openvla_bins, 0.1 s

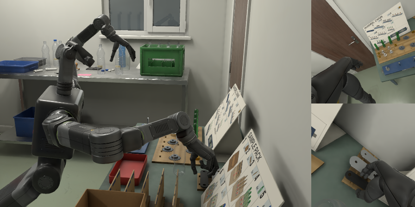R 178 260 1221, -4 96 28, 99 7 -12, 37, tips 15 21 124, 23 73 126, 6 73 125, -10 40 66, -21 39 60. L -179 -238 1734, -1 96 27, -99 3 -13, 96, tips 15 12 123, 21 -106 124, 4 -106 125, -13 -107 122, -28 -104 102. Base. Camera 1475, 1 -96 -27

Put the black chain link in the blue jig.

128 130 129 128 128 128 99 128 128 128 128 128 128 128 128 128 128 128 128 128 128 128 128 128 128 128 128 128 255 128 128 128 128 128 128 128 128 128 128 128 128 128 128 128 128 128 128
